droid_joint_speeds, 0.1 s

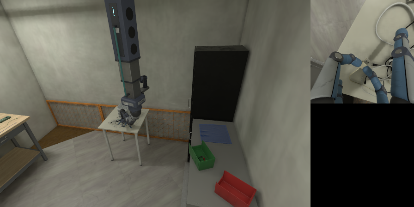R joints -62 35 62 -1 -94 56, 235 451 776, 3 5 -100, 99 13 4, 10, tips 0 -13 131, 102 0 140, 0 13 132, -99 0 141. Torso joints 355. Base. Camera -1000 -901 2142, 72 48 -50, 52 -85 -6

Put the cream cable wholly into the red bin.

[0.02, -0.36, 1.26, 0.02, -0.18, -0.01, 1.00, 0.000, 0.000, 0.000, 0.000, 0.000, 0.000, 0.000, 0.000, 0.000, 0.015, 0.000, 0.005, 0.000, 0.000, 0.000, 0.00]
